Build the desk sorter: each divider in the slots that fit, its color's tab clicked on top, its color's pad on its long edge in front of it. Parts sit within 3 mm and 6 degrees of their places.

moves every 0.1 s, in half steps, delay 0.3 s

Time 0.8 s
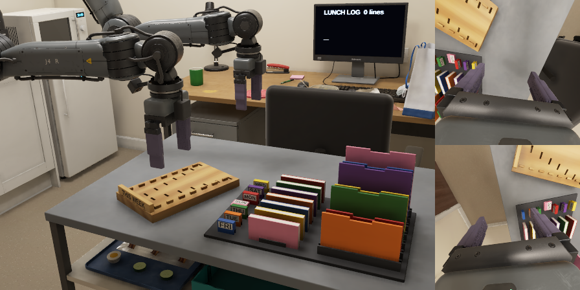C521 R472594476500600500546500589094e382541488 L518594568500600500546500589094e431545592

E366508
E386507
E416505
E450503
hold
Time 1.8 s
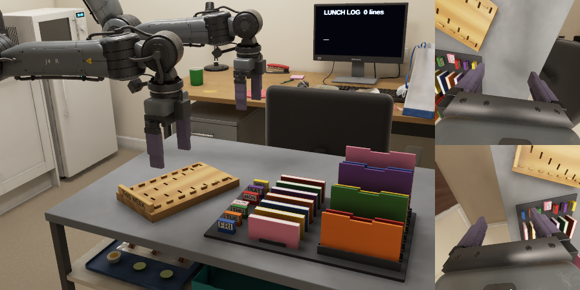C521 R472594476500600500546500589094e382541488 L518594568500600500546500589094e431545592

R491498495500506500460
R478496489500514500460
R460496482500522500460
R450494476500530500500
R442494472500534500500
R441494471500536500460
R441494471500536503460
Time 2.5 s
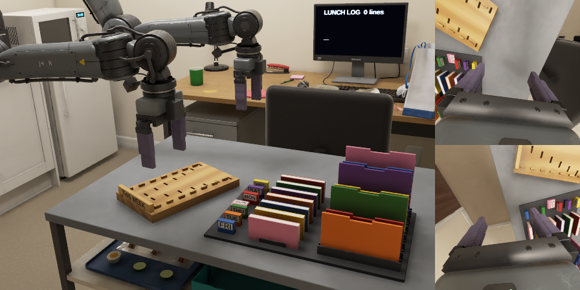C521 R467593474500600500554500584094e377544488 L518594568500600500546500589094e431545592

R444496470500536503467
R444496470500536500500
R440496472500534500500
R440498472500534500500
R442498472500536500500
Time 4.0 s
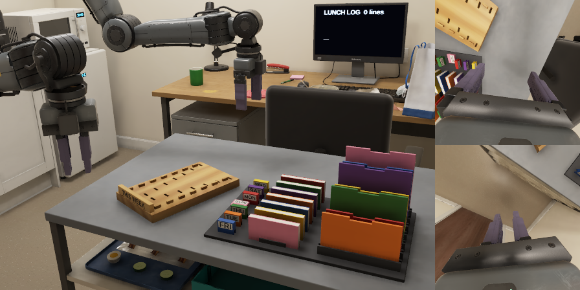C521 R429591455500600500598500520025e346554482 L518594568500600500546500589094e431545592

B510493520
B516489531
B522485540
B526482549
B530480557
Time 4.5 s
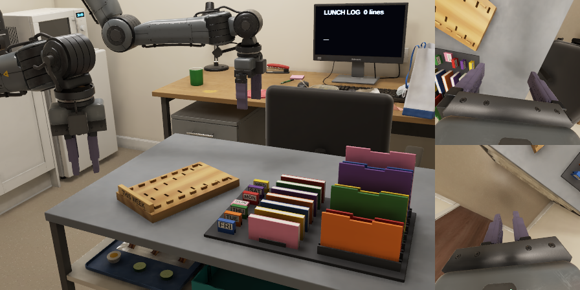C521 R435591455500600500597500524025e349554480 L519594571500600500542500591094e431545592

B534478564
B538476569
B540474574
B541473577
B542473578
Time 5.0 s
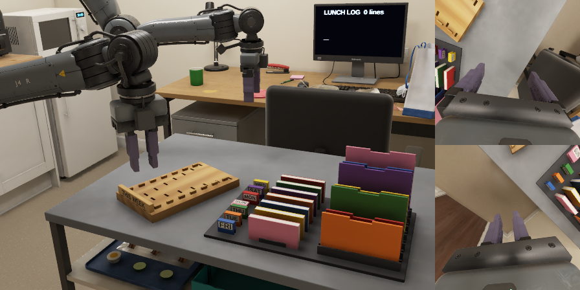C521 R464591458499600500590500544025e373554465 L522594589500600500522500598094e431545591

B543473579
B542473578
B540474575
B538475571
B535477565
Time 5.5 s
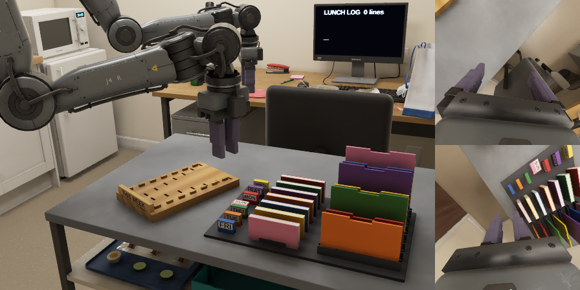C521 R503590472500600500573500569025e414554452 L520594614500600500493500600094e433545589

B532479559
B528482552
B523485544
B517488534
B512491523
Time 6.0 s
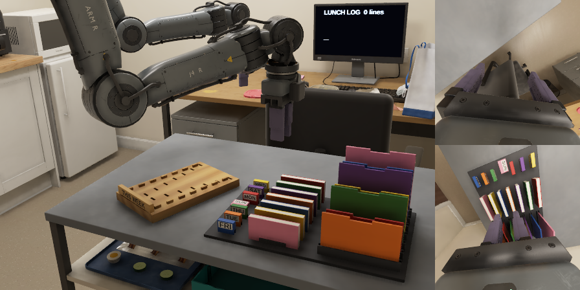C521 R532590492500600500553500585025e452554450 L512594634500600500468500595094e434545588

B507495513
hold
hold
hold
hold
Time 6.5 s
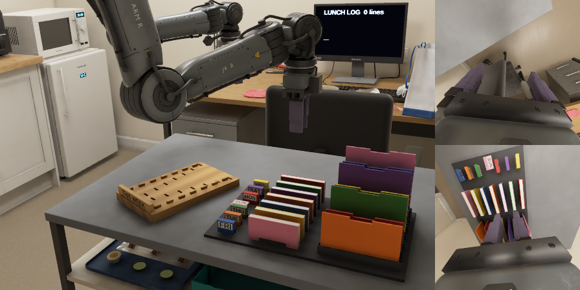C521 R541590502500600500545500589025e468554453 L508594641500600500459500591094e435545588

hold
hold
R502512504
R506528510
R509550520
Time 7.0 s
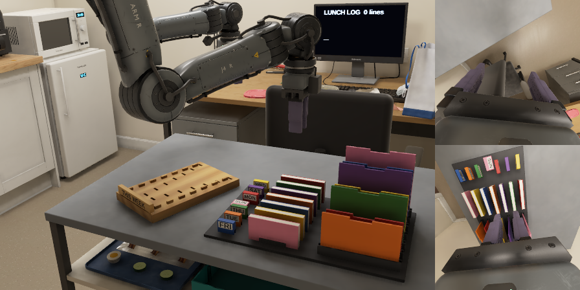C521 R541591502500600500545500589025e468554453 L508594641500600500459500591094e435545588

R513570529
R517588535
R519596537
R517586535
R513568529500498498500
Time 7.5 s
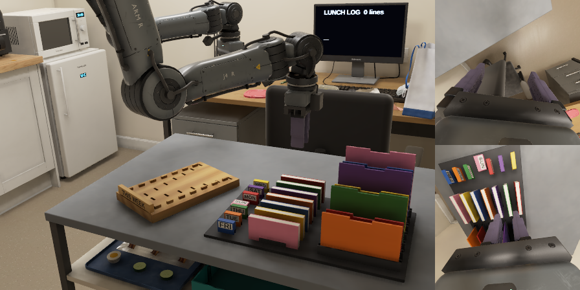C521 R544604507499600500545501589025e468553458 L508594641500600500459500591094e435545588

R509548518
R506528510
R502512504
R502502502
hold
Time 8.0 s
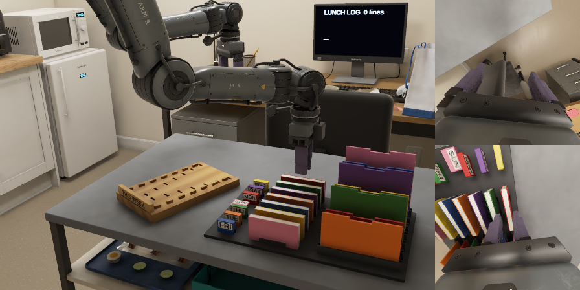C521 R547623514500600499544501590025e472551468 L508594641500600500459500591094e435545588

R500500500
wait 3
R500508500
R500520500
R500530502
R500534502502500500484
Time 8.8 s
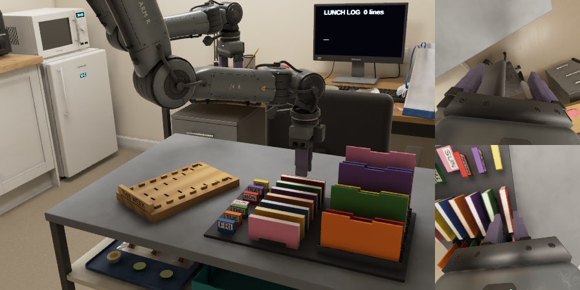C521 R547624515500600500544500590025e472551469 L508594641500600500459500591094e435545588

R500530500
R498520498
R500508500
hold
hold
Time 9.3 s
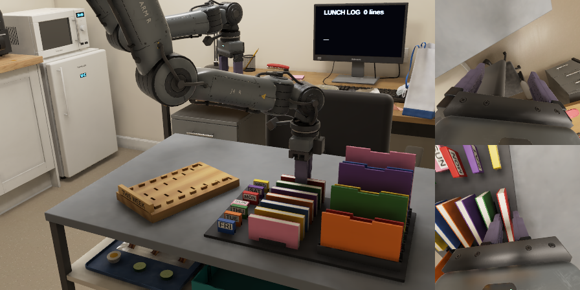C521 R547632515500600500544500590020e473550471 L508594641500600500459500591094e435545588

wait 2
R500490500
R498474500
R494450502500502500500
R488430506
R471424513498506500500
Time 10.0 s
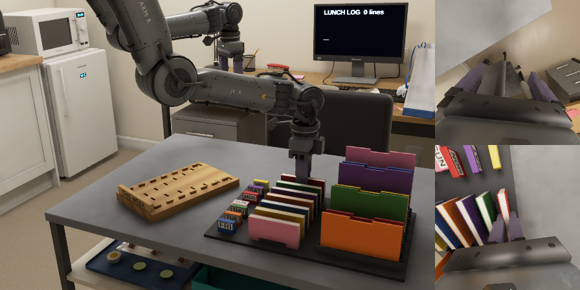C521 R547630515500600501544500590013e473550471 L508594641500600500459500591094e435545588

R451430518498510500500
R425446523500512500500
R405466524500514502500
R393482520500514502500
R389490512500512500500
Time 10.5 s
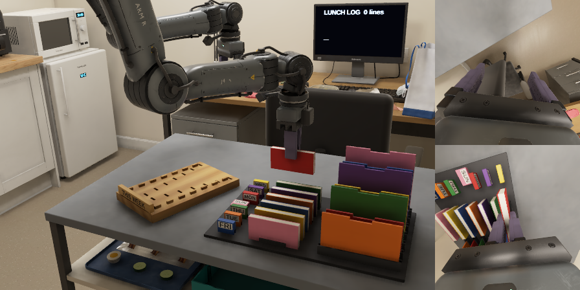C521 R539612518501600500549500587013e468553465 L508594641500600500459500591094e435545588

R388496502500512500500
R388498494500514502500
R388496488500514502500
R391496484500512502500
R391496482500512502500
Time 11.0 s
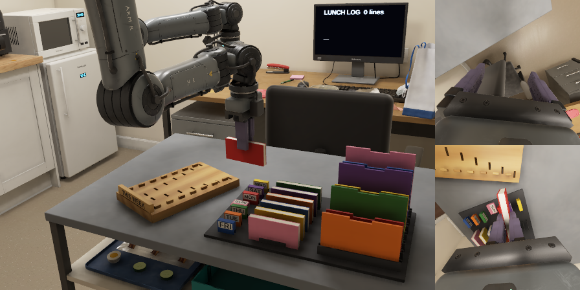C521 R509608521501600500560499580013e459555451 L508594641500600500459500591094e435545588

R391496482500514500500
R390498486500514500500
R390500488500512502500
R392502492500512502500
R398506494500512500500
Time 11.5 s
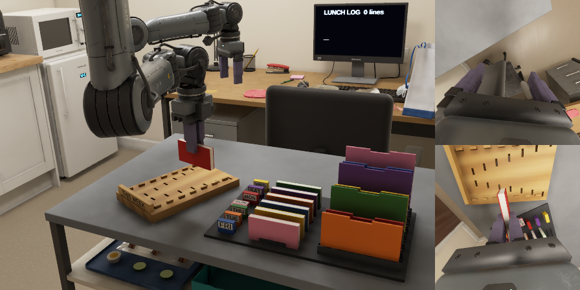C521 R479607517501600500570499572013e457553434 L508594641500600500459500591094e435545588

R414512497500508500500
R434518497500506502500
R460520500
R480518501
R494510500
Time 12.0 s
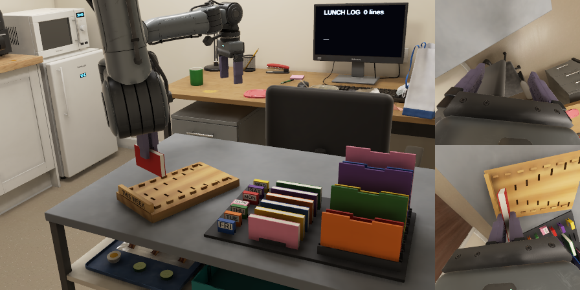C521 R452609514500600500576500565013e465551429 L508594641500600500459500591094e435545588

hold
R502500500
hold
hold
hold
hold
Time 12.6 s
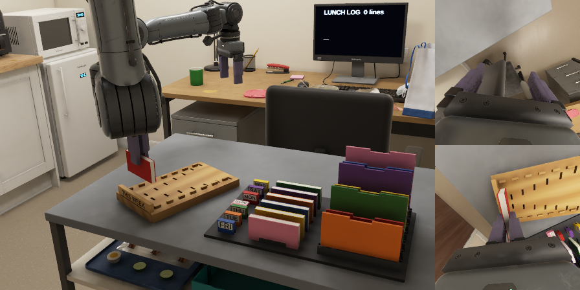C521 R448612514500600500577500564013e462552430 L508594641500600500459500591094e435545588

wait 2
R500510500
R498522500
R496538500
R498550502502500498500
R498554500
R498546500
R500532498
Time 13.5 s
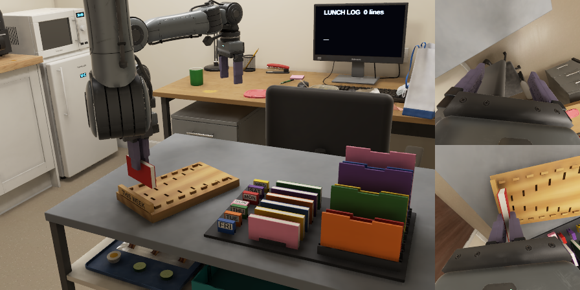C521 R448617514499600500577500564013e456552429 L508594641500600500459500591094e435545588

R502520500500500500512
hold
R500502500
hold
hold
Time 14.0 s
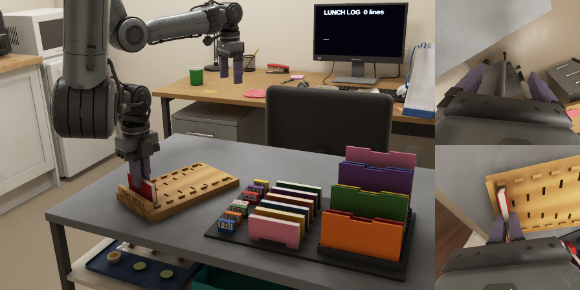C521 R447628514500600500577500564013e444552430 L508594641500600500459500591094e435545588

hold
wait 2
R500488500
R502474500
R510464498500498500500
R520460493
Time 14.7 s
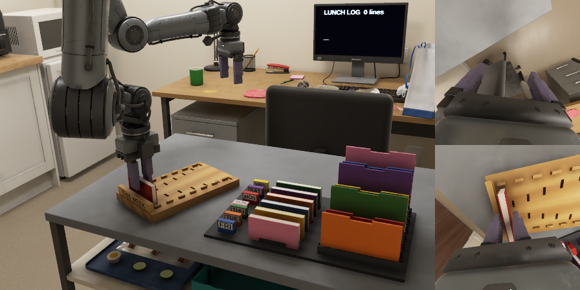C521 R447628514500600501577500564025e444552430 L508594641500600500459500591094e435545588

R545468488500494500500
R571480481500490500500
R591490475500488500500
R601496472498486500500
R605498472498484500500
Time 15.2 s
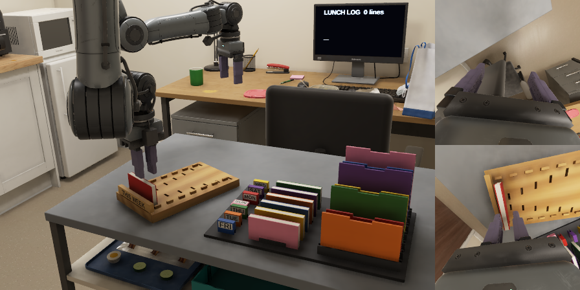C521 R453619513500600501575499566025e451551427 L508594641500600500459500591094e435545588

R607500472500484500500
R607500470500486498500
R607500470500486498500
R607502470500486500500
R605502472500486500500
